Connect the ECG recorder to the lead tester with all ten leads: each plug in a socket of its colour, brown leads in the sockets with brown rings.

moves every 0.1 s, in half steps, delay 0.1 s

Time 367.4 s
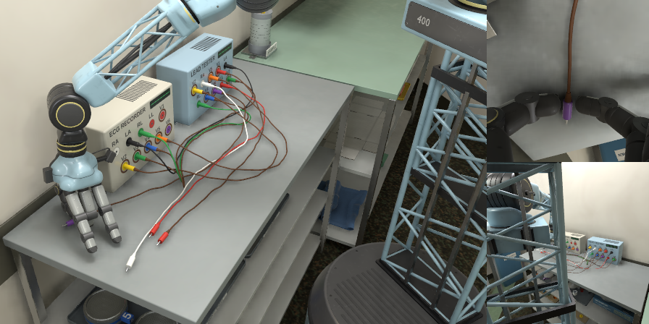C535 R417695466495599488568495427016t500480657i530619662m500519660r470625657e515570511

Rt500499502
R502508498
hold
Rt500499502m500499500
Rt500503502m500495501
R502506498
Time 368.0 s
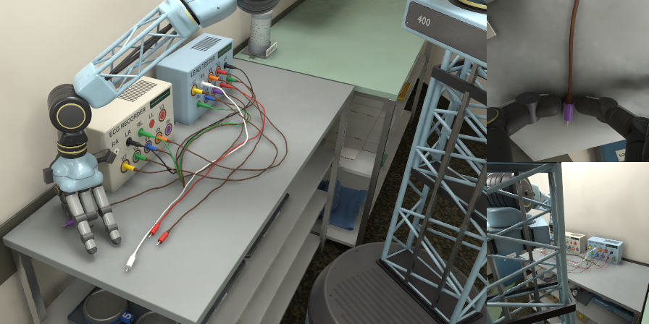C535 R417695466494599488568496427014t500480656i530619662m500518660r470625657e515570511

Rm500495500
Rt500503501m500495500
Rt500501500m500495498r500499501
Ri500504496r500497502
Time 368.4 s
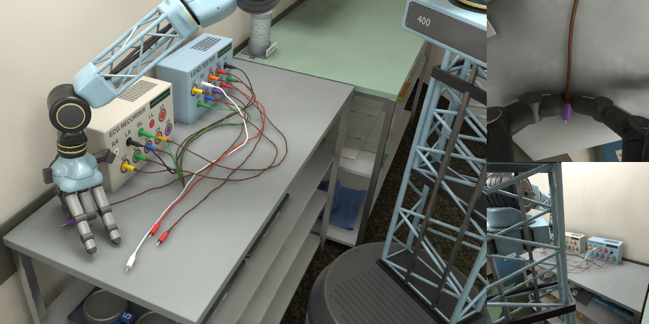C535 R417695466494599488568496427007t500483657i530619662m500514660r470625657e515570511

Rt500502499i500503497m500495497r500497503
Rm500495498r500497503
Ri500503497r500496503
R502506500r500499501
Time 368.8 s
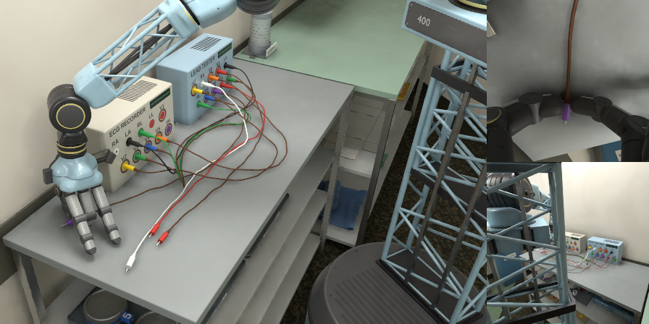C535 R417695466494599488568495427006t500483656i530617663m500512660r470619662e515570511

Rr500499500
Rm500496498r500499501
R502502500
R502498500
R502490500
R500482500r500501499
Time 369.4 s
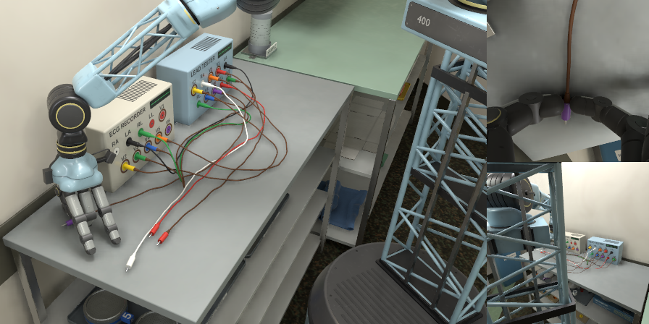C535 R417695466494599488568495427006t500483657i530617664m500512660r470619662e515570511

R500476500
R500478500
R500486500i500505496r500499501
hold
